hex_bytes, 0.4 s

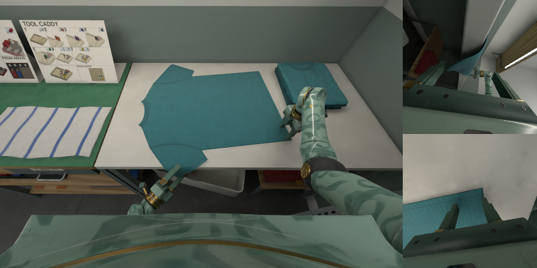R 382 617 398, 1 100 0, 13 0 -99, 53. L -90 650 216, 64 0 77, 0 -100 1, 109. Base. Head 0 58. Camera 1445, 0 85 53, 100 0 0

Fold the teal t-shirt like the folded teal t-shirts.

7F780A81780080080084A7AF8917A77F97F980B24F800800800800800
